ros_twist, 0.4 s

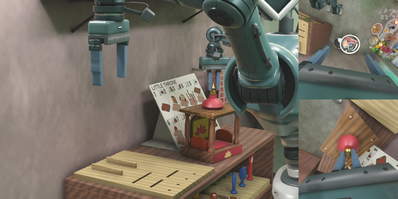R 354 -542 1057, 0 0 -100, 84 54 0, 19. L 357 381 1234, 0 0 -100, 0 100 0, 110. Base. Camera -118 1357 1403, 36 -91 -20, -93 -37 0

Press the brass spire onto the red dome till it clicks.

right_twist: {linear: {x: 0.001, y: 0.002, z: -0.035}, angular: {x: 0.01, y: 0.01, z: 0.00}}
right_gripper: {position: 0.000}
left_twist: {linear: {x: 0.000, y: 0.000, z: 0.000}, angular: {x: 0.00, y: 0.00, z: 0.00}}
left_gripper: {position: 0.110}
cmd_vel: {linear: {x: 0.000, y: 0.000}, angular: {z: 0.000}}
